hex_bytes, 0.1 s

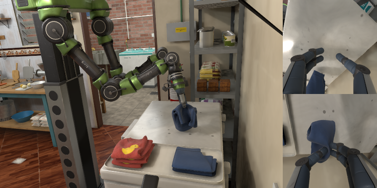R 186 421 1084, 22 96 19, 3 -20 98, 2, tips 0 -13 145, 12 7 146, -12 6 147. L 200 415 1415, 6 99 -11, 99 -4 15, 31, tips 0 24 145, 12 -23 147, -12 -23 147. Base. Camera 598, -3 30 95, 100 9 0

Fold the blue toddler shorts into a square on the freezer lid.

800800800800800800FFF800800800800800800800800800800800800800800800C09800800800800800800800800800800800800
